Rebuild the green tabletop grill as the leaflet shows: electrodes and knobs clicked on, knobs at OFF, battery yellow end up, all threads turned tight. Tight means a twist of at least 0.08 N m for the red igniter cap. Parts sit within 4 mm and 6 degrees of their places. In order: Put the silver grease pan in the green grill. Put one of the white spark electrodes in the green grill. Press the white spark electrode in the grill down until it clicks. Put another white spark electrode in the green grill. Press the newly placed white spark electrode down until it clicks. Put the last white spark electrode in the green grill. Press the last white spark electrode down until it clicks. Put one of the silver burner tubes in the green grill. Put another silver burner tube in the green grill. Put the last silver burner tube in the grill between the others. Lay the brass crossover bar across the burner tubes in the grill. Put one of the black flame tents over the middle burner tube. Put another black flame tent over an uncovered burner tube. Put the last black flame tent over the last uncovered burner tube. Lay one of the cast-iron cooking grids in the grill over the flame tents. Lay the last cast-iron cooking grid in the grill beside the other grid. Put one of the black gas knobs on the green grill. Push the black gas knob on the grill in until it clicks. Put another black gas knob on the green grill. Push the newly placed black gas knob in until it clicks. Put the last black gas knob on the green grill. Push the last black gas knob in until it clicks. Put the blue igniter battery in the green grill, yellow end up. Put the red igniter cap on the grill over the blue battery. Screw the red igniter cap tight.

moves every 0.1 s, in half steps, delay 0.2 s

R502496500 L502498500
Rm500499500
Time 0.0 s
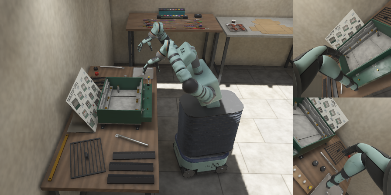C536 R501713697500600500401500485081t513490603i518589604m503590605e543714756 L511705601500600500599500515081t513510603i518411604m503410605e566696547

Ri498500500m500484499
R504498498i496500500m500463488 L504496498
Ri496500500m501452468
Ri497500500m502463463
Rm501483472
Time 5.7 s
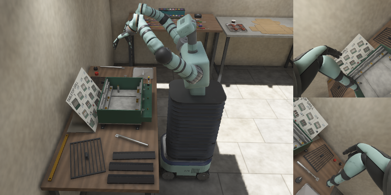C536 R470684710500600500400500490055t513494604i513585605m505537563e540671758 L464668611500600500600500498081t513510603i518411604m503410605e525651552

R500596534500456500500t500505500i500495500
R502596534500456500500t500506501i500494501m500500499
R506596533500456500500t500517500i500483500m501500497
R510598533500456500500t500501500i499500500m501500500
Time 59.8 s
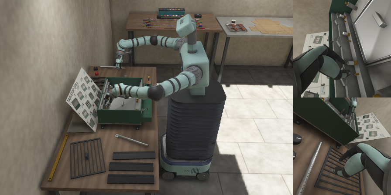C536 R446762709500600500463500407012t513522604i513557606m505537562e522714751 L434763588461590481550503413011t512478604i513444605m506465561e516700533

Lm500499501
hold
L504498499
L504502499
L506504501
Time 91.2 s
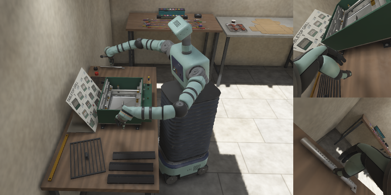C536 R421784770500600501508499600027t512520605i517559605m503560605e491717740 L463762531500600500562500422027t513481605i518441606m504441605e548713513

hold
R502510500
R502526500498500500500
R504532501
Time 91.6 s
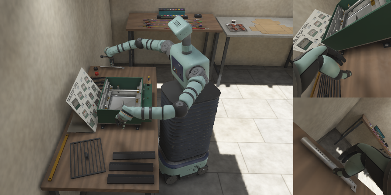C536 R421784770500600501508499600027t512520605i517559605m503560605e491717740 L463762531500600500562500422027t513481605i518441606m504441605e548713513

R503526503
R504514501
R504502499
hold
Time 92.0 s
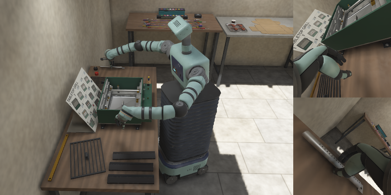C536 R421791770501600500508500600027t512520605i517559605m503560605e490721738 L462762531500600500562500422027t513481605i518441606m504441605e548713513

hold
Rt501507500i500496500m501495500
hold
Ri500496500m500495500
Rt500505500i500496500m500495500
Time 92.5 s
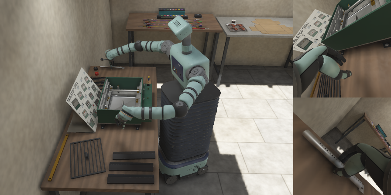C536 R421791770500600500508500600023t513522605i517557605m503557605e490722737 L463762531500600500562500422027t513481605i518441606m504441605e548713513

Rt500505500i500496500m500495500
Rt499500500i500495500m500499500
Rt500504498i500499499m500499499
Rt501510496i500496498m500497498
Rt501516495i500494498m500496498
Ri500492498m500495498
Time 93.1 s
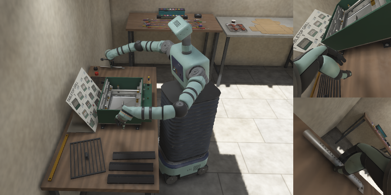C536 R421791770500600500508500600015t513525605i517553606m504553606e490722737 L463762531500600500562500422027t513481605i518441606m504441605e548713513

R505484497t501513496
R505464495500498500500
R507452479500488502500
R514450450500470502500
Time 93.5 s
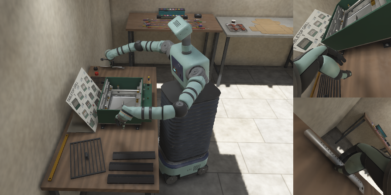C536 R421791770500600500508500600013t513528604i518554605m503554605e490721738 L462762531500600500562500422027t513481605i518441606m504441605e548713513

R521450425500458500500
R524448411500450498500
R525446407498446498500
R525446407498446500500
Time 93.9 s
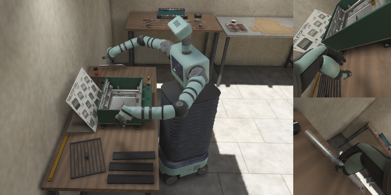C536 R423782763500600500493500600013t513528604i518553605m503554605e497712747 L462762531500600500562500422027t513481605i518441606m504441605e548713513

R525448407498446500500
R524448405498446500500
R523446407500446500500
R525446407498446500500
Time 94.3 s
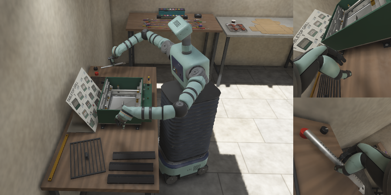C536 R428770740500600500450500587013t513528604i518553605m503554605e504701753 L463762531500600500562500422027t513481605i518441606m504441605e548713513

R525448407498444498500
R523448407498446500500
R523448407498446500500
R523448407500446500500
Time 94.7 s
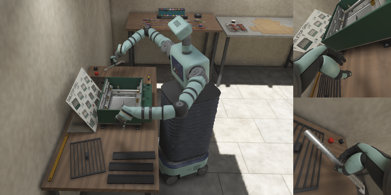C536 R433760720500600501420500560013t513528604i518553605m503553605e507695754 L463762531500600500562500422027t513481605i518441606m504441605e548713513

R523452407500446500500
R523460407498444500500
R523470407498444500500e478508487
R523482407498446500500e471518483
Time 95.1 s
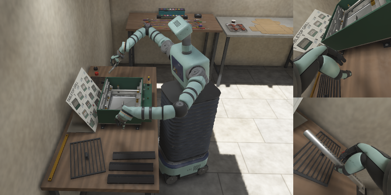C536 R438750700500600501403500523013t513528604i518553605m503553605e506692754 L463762531500600500562500422027t513481605i518441606m504441605e548713513

R524488405498446500500e464526479
R524492405498444500500
R523494407498444500500
R523496407498446500500
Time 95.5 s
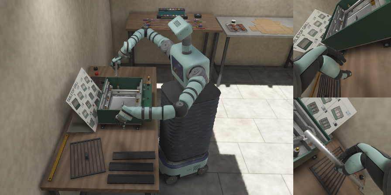C536 R443746680500600501402500482013t513528604i518553605m503554605e501695750 L463762531500600500562500422027t513481605i518441606m504441605e548713513

R523496407500446500500
R523496407500446500500
R523496409498446502500
R523498409498446502500
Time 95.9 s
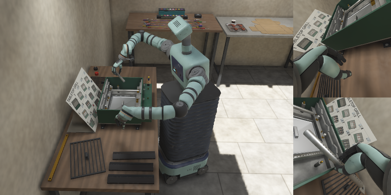C536 R447746662500600501414501449013t513528604i518554605m503554605e492703743 L463762531500600500562500422027t513481605i518441606m504441605e548713513

R525500409498446500500t501512496i499491497
R525502409498446500500
R525504409500446500500
R525506409500446500500
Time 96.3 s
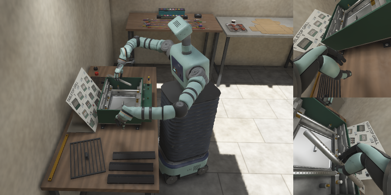C536 R452746642500600501442500419013t513528604i518553605m503553605e482710731 L463762531500600500562500422027t513481605i518441606m504441605e548713513

R523510417498450500500
R521514427498458502500
R515522450498470502500
R507530479
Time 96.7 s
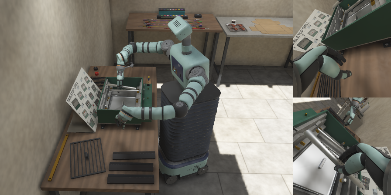C536 R457748620500600501484501401013t513528604i517553605m503553605e475716713 L463762531500600500562500422027t513481605i518441606m504441605e548713513

R503528497500496500500
hold
hold
R502496502
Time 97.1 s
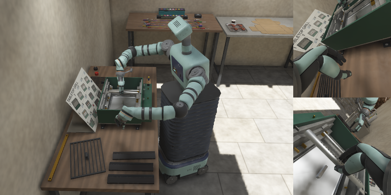C536 R459755613500600501498501400013t513528604i517553605m503553605e474721706 L463762531500600500562500422027t513481605i518441606m504441605e548713513

hold
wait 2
R501496506
hold
hold
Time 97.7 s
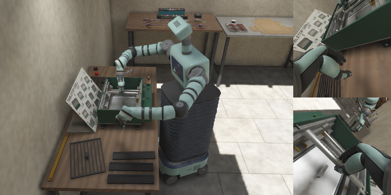C536 R459755613500600501498501400013t513528604i517553605m503553605e474722706 L463762531500600500562500422027t513481605i518441606m504441605e548713513

hold
R504506501498496498500
R504520501497494497500t500512496
R504534501497496497500
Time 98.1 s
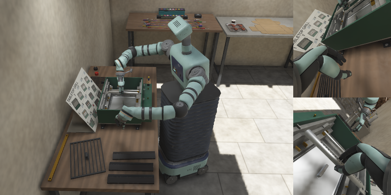C536 R459755613500600501498501400013t513528604i517553605m503553605e474722707 L463762531500600500562500422027t513481605i518441606m504441605e548713513

R503544503
R502546502
R502542500
R502530500
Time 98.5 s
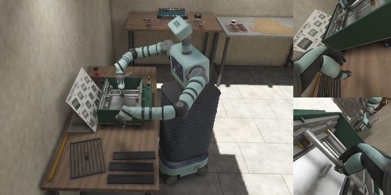C536 R459761613502600499501499400013t513528604i517553605m503553605e476727707 L463762531500600500562500422027t513481605i518441606m504441605e548713513

R502518502
R503514503
R502514502
hold
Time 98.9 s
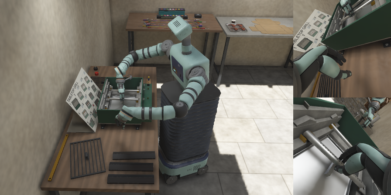C536 R459771613502600499501499400013t513528604i517553605m503553605e478731707 L463762531500600500562500422027t513481605i518441606m504441605e548713513

hold
hold
Rt500509498i500493498m500496499 L511496480500484502500
R502498500500498500500t500503499i500498499m500499499 L523496454502468502500
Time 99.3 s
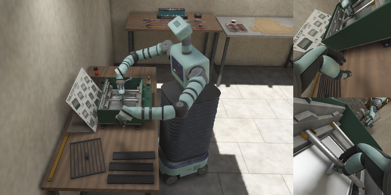C536 R459773613502600499501499400013t513528604i517553605m503553605e478732707 L463762531500600500562500422027t513481605i518441606m504441605e548713513

R504496501t500499500i500501500m500501500 L532496431502456502500e555484474
R504494501t500499500i500502500m500502500 L537496418501446504500e562478473
R502478500500502500500t500499500i500502500m500502500 L538496412503442505500e563478477
R499462504t500498500i500502500m500503500 L540496413503440505500
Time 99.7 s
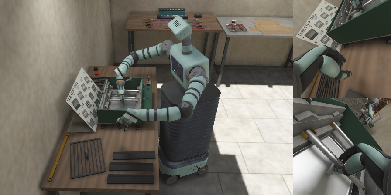C536 R459773613502600499502499400015t513526604i517554605m503554605e478732707 L466762522499600501577501437027t513481605i518441606m504441605e556711508

R491458514t500495500i500504500m500504500 L540496413501438504500m499499500
R477458528t500495500 L540496413499440504500
R461458544t500496500 L538496412499440506500
R447460560500500502500 L538496414499440506500
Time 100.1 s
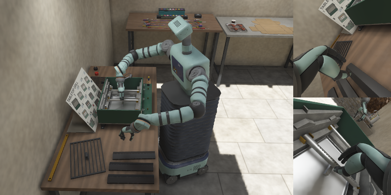C536 R458767614502600499501499400020t513524605i517557605m503557605e477729708 L475762502495600501597505478027t513481605i518441606m504441605e570705504

R442460567502502502500 L537496418499444504500
R439460568t500499500 L533494426499448504500
R440460566 L527494443497460503500
R440460566 L519496461498472502500
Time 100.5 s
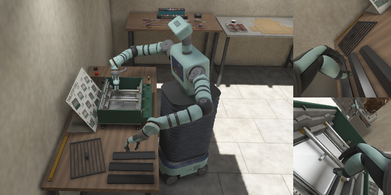C536 R447758626501600499500499400026t512520604i517559605m503559605e477723714 L483762482492600498597508522027t513481605i518441606m503440605e579700503

R439458568500502502500 L510496482
R441460569502502502500 L503496497500496500500
R444462565502502500500
R450464556
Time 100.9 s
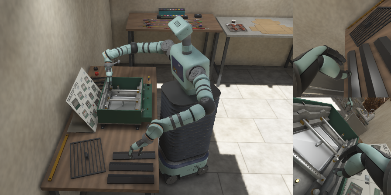C536 R435751638501600499500499400027t512520604i517559605m503559605e478717719 L487761473491599496590510542027t513481605i518441606m503440605e581699503

R461472544
R474482531502502502500
R488490516
R499494506
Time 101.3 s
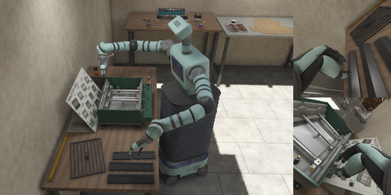C536 R423743652501600499499499400027t512520604i517559605m503559605e477712719 L487761473491599496590510543027t513481605i518441606m503440605e581699503

hold
hold
hold
hold
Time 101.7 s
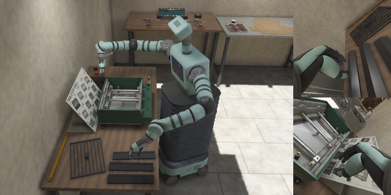C536 R421742654500600500498500400027t512520604i517559605m503559605e477711719 L487761473491599496590510543027t513481605i518441606m503440605e581699503

hold
L501496504
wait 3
B500502498
B499507492
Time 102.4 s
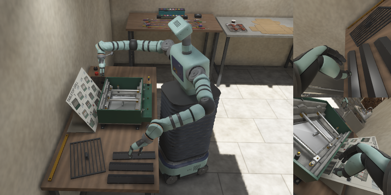C536 R421742654500600500498500400027t512520604i517559605m503559605e477711719 L487761473491599496590510543027t513481605i518441606m503440605e581699503

B497514482
B496522473
B496530464
B495537456
